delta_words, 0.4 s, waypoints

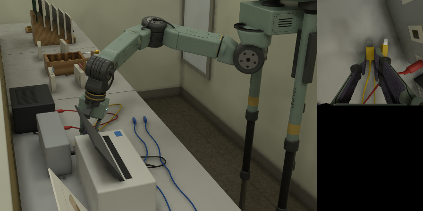R -222 644 1229, -20 98 3, -97 -21 15, 15. Base. Camera 666, 0 39 92, 100 -1 0

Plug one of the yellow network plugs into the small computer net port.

R up 50 away 4 tipnear 2 cw 2 tipright 8 close 15 B500500500
